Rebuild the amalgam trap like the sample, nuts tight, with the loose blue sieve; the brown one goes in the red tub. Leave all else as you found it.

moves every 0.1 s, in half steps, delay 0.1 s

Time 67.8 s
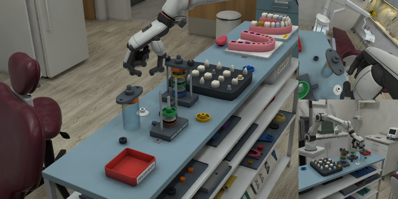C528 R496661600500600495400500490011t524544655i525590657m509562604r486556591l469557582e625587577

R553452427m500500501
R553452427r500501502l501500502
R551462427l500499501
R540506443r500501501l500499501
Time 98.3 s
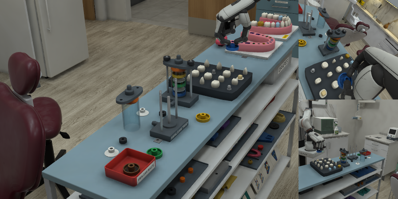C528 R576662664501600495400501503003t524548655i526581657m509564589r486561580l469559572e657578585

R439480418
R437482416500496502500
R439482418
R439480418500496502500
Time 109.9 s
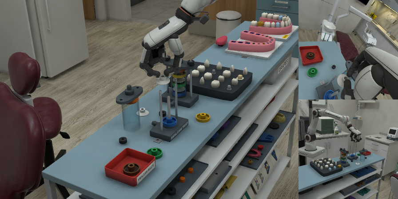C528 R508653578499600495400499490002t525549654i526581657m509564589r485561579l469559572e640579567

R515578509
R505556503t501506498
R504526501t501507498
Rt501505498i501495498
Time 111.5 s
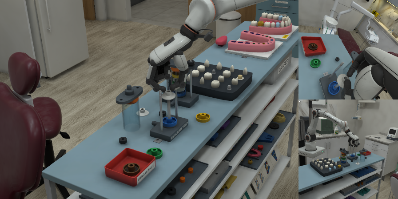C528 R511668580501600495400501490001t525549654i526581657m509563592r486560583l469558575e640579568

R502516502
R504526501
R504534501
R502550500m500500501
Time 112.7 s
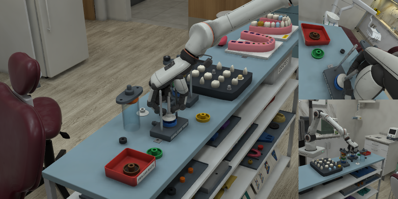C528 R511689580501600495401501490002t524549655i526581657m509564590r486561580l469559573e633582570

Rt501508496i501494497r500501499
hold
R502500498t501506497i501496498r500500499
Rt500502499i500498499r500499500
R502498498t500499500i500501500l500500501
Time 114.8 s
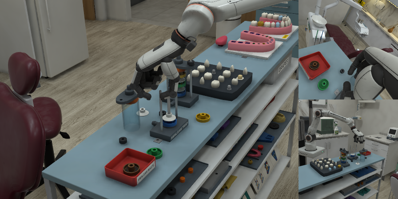C528 R500664549500600495402501520011t524544655i525590657m509561605r486557594l470555585e634581558

R488582457500512502500
R499596485
R504600501
R503598505
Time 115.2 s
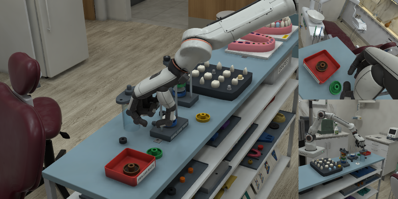C528 R498682543500600496403501525011t524544655i525590657m509562605r486557594l470555585e629583555

R503578505
R504554503
R504524503
hold
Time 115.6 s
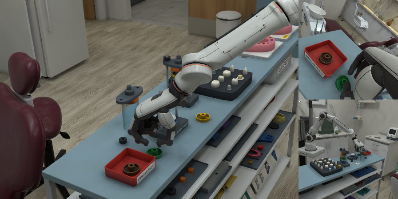C528 R498698543499600495403501524011t524544655i525590657m509561605r486557594l470555585e623587555

R502496502
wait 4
R502498502
hold
hold
hold
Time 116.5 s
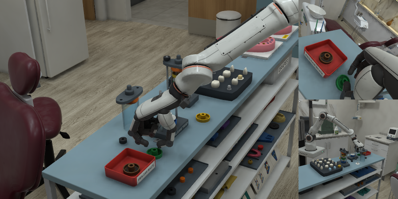C528 R498697544499600495403500525011t524544655i525590657m509561605r486557594l470555585e623587555

R504508501
R504516501
R502518500
R502512500
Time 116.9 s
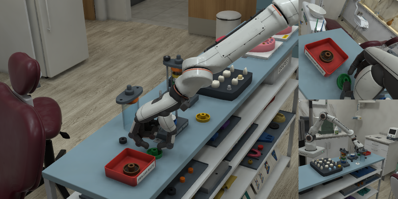C528 R498700544499600495403500524011t524544655i525590657m509561605r486557594l470555585e622587555

R504508503
hold
hold
R502496500
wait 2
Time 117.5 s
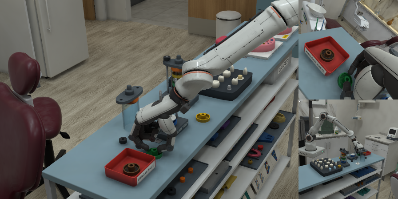C528 R498701544499600495403500525011t524544655i525590657m509561605r486557594l470555585e622588555

Rt500505500i500495500
hold
Ri500495500
Rt500503500i501495500
Ri501495500
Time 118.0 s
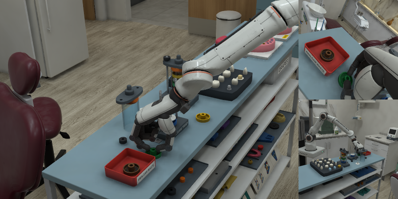C528 R498701544499600495403500525004t524548655i525586657m509561605r486557594l470555585e622588555

Rt500498500i500499500
Rt501500498i500498498r500500499l501500499
Rt501502498i500497498m500500496r499501496l501501497
R502486500t501504498i501496498r500500496l501501496
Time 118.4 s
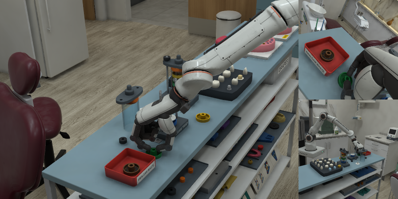C528 R498701544499600495403500525003t524548654i526583656m509562605r486557593l470555584e622588555

R502464500m500500495r500500496l501500496
R502438500t500504499i500497499m500500496r500500496l500501497
R502414502i500496499m500500496r500501496l500501497
R502398502t500505499m500500496r500501496l500501497
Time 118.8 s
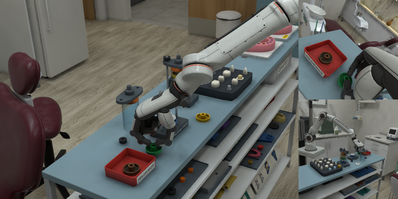C528 R498695544499600495403500525002t525549654i526582656m509562599r486557588l470556580e625586555

R502396500t500506498i501494497m500500496r500501496l500501497
R502396500m500500496r499501496l500501497
R502398500t501507498i501493497m500500496r499501497l500501497
R502400509500498500500m500501496r499501497l500501497
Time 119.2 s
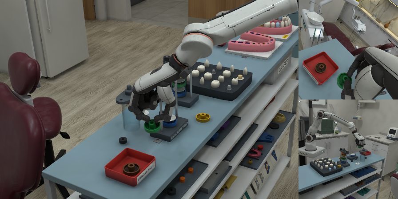C528 R498670544499600495403500525001t524549654i526581657m509562594r486558583l469558575e633582556

R508402520500494500500t501507497r500502498
R518422544500488498500m500502498r500502498l500501498
R528458573498480498500t501506497i501494497r500502498
R534484593498474500500m500501499
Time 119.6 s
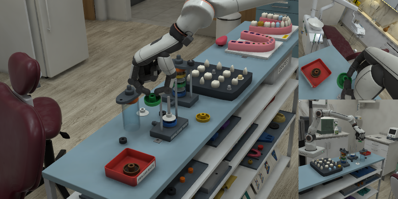C528 R500651550499600496402500518002t524549655i526581657m509564590r486560580l469559573e638579559

R537492599498474500500t501507497i501493496
R538498597500474500500
R538508595500474500500
R530530573500480500500
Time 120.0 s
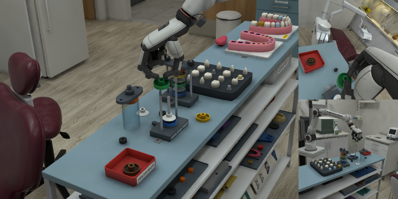C528 R507650569500600495400500500002t524549655i526581657m509564589r486561579l469559572e642578564

R518564542500488498500
R507576516
R504564503
R504536501
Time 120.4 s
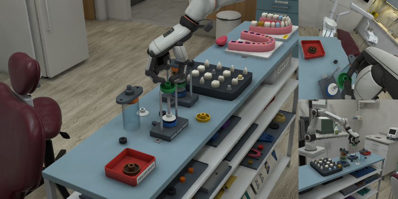C528 R511662579501600495400501490002t524549655i526581657m509564589r486561579l469559572e641578568

R504514501
R502500500500500502500t501506497i501494497
Rt501504498i501496498
Rt501503498i501497498m500499502r500500501l501499502
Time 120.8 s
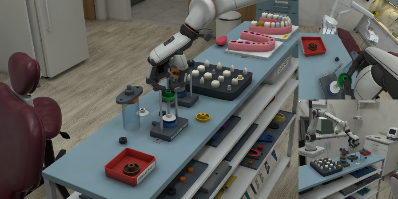C528 R511667579501600495400500490002t524549655i526581657m509564589r486561579l469559572e640579568

R504502501m500499503r500499502
R504508501m500499503r500499503l501499503
R502514500t500503499m500500502
R502520500
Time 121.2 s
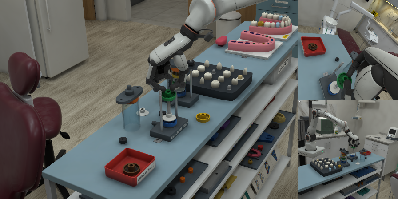C528 R511668580501600495400500490002t525549654i526581657m509563592r486560582l469558574e640579568

R502530500
R502544500m500500501
R502556498t501505499i500497500m500500499l501500500
R503560495t502506498i500496499r500501498l501501499
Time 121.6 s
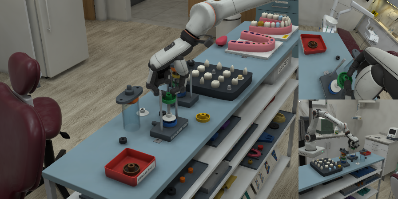C528 R511675580501600495400500490002t523549654i526581656m509563593r486560583l469558575e638580569

R503544496t502507497m500501497l500501498
R502526498i501494497r499501497
R500512498t502508497
Rm500500499l500500499
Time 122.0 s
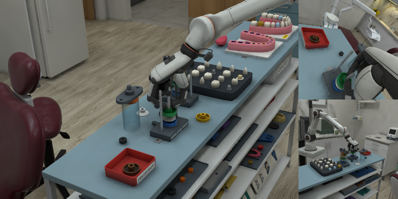C528 R511684580501600495400500490003t524548655i526581657m509564590r486561580l469559573e636581569

hold
R502502498m500500499
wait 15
Rt501505498i500497499
R502500498t500501500i500499500
Rt500499500i500501500
R502498498t500498500i500502500
R502478500t500497500i499503500
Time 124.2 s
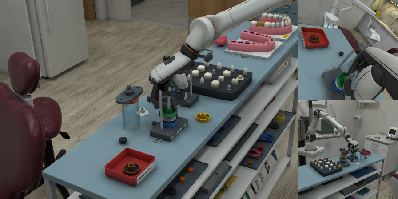C528 R511684580501600495400500490004t524548655i526581656m509564589r485561580l468559572e636581569

R502452500t500497500i499504500m500500501r500500501l500500501
R502422500t500496500i499507500m500499507r500498506l500500504
R502404500t500498500m500497510r500498505l501497507
R499396504t501499500m500498511r500498509l501498504
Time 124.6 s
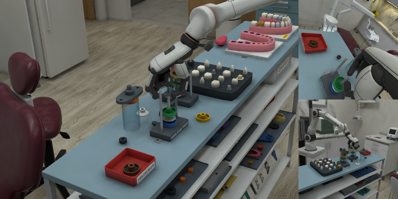C528 R511672580500600495400500490010t524544655i525587657m509563593r485559583l468559575e639579568

R496402509m500500508l502498506
R476438536m500500503r500499507l501499505
R457480563m499500503r500500503l501498504
R446516577m499500503r500500502l500500502
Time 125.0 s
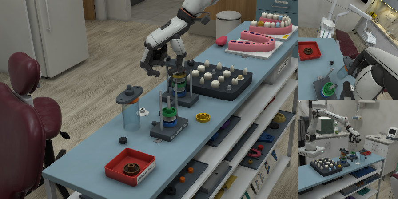C528 R506655587501600495400500490011t524544655i525590657m509561603r485558592l469556583e636581570

R443530582r500500501l501500502
R443534580
R443536578r500499501
R452550568
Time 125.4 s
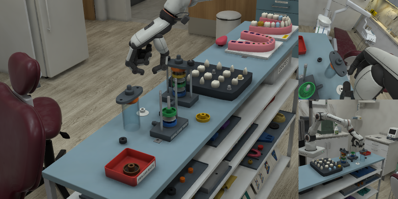C528 R494661602502600494401501490011t524544655i525590657m509561605r486558593l470555584e624588577

R462568556
R479586533
R494594509
R500598500
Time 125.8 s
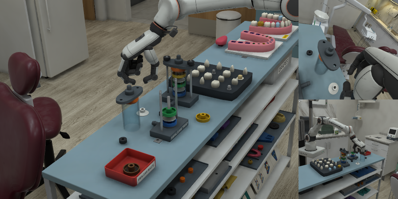C528 R487678612502600494401501490011t524544655i525590657m509561605r486557594l470555585e613598584

R502594498
R502578498
R502552498
R504524499
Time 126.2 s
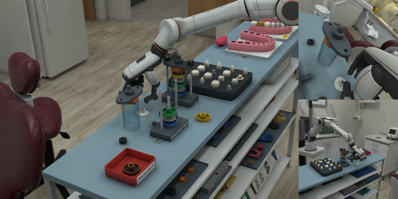C528 R487697612501600494400501490011t524544655i525590657m509561605r486557594l470555585e609602586

R504508499
hold
hold
hold
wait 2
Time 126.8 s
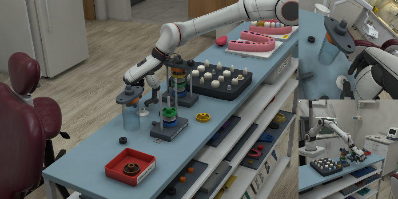C528 R487698612501600495400500490011t524544655i525590657m509561605r486557594l470555585e609602586

R501498496
hold
R502498498
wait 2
R502508500
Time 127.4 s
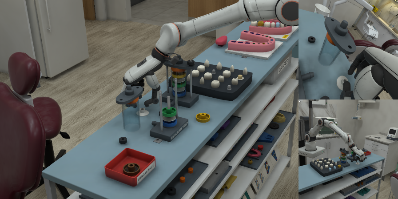C528 R487698611501600495400500490011t524544655i525590657m509561605r486557594l470555585e609602586

R504516499
R504518499
R502512500
hold
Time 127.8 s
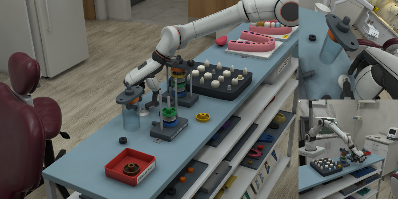C528 R487701611501600495400501490011t524544655i525590657m509561605r486557594l470555585e609603586

hold
hold
Rt500505500i501495500
hold
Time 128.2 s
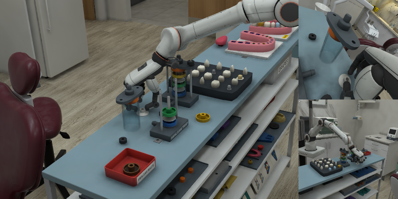C528 R487702611501600495400500490010t525544655i525589657m509561605r486557594l470555585e609603586

Ri501495500
Rt500503500i500495500
Ri500495500
Rt500498499i500499499
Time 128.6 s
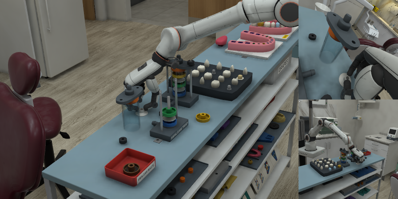C528 R487702611501600495400500490003t524549655i525584658m508561605r486557594l470555585e609603586

Rt500501498i500498498m500500499r500500499l500500499
Rt501504497i501496497m500500496r500500496l501500496
Rt500503499i500497499m500500495
Ri500497499m500500495r500500496l501501496
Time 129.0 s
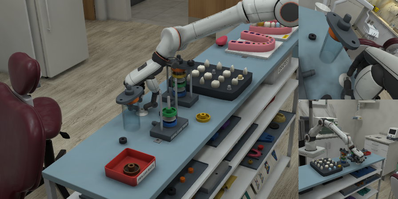C528 R487702611501600495400500490002t525549654i526583656m509562601r486557591l470556582e609603586

R502488498t500503499i500497499m500500496r500501496l500501497
R502466498m500500496l500501497
R502438500t501504499i501497499m500501497r500501497l500501497
R502414500i501496499m500501497r500501497
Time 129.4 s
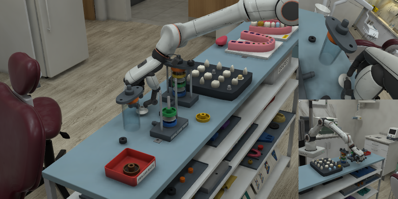C528 R487695611501600495400500490002t524549654i526582656m509562596r486557587l469557578e610601585

R502402500t501505498i501495498m500501497r500501497l500501497
R500400500t501506498i501494498m500501496r500501497
R505400495t501507497i501493497m500501496r500501497l500501497
R513402484r500501497
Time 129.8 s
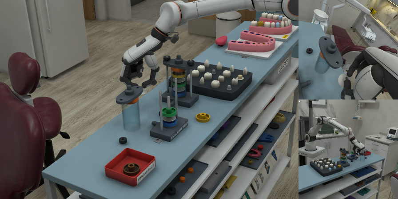C528 R487677611500600495400500491002t525549655i526582657m509563593r486558583l469558575e613598584

R528418463m500500498r500501497l500501498
R545446440
R554464423m500500499r499502498
R558470422
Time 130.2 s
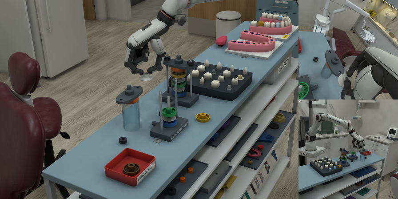C528 R494661602500600495400500491002t525549655i526582657m509564590r486559580l469559573e621590579

R558474422
R559476420
R553496431
R539532449
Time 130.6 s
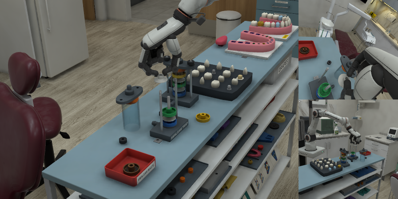C528 R507656585500600495400499491002t525549655i526582657m509564590r485561580l468559573e637580570

R522556470
R510554490
R504534499
R502514500
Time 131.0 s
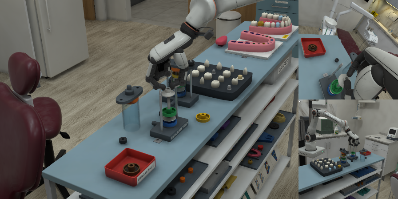C528 R511667579501600495400500490002t525549655i526582657m509564590r485561580l468559573e641578568

hold
hold
R504502503
R505508505
R505516505
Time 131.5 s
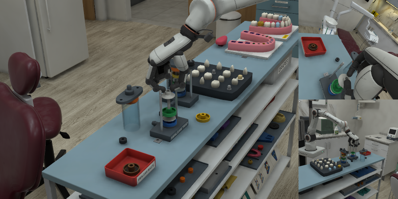C528 R511668579501600495400500490002t525549655i526582657m509564590r485561580l468559573e640579568

R504524503
R502536500
R502544500
R504538501
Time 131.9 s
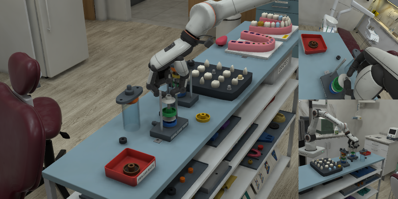C528 R511675580501600495400501490002t525549655i526582657m509564590r485561580l468559573e638580568

R502522500
R502506500
hold
hold
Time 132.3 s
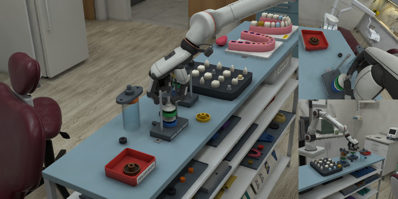C528 R511679580501600495400500490003t525549655i526582657m509564590r485561580l468559573e637580569

Rt500506498i500495498m500500499
Rt500502499i500498499m500500499
Rt500499500i500501500m500500501
R502494500t500498500i500502500m500500501
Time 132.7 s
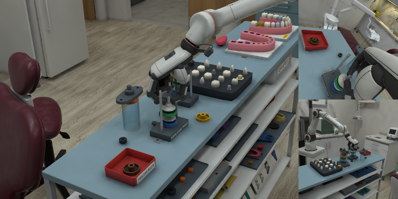C528 R511679580501600495400500490003t524549655i526582657m509564589r485561580l468559573e637580569

R502476500t500497500i500503500
R504452501t500495500i499506500m500499504r500499502l501498503
R508426502i499506500m500499508r500499505l501497504
R515410507t500498500m500500508r500498505l501497508
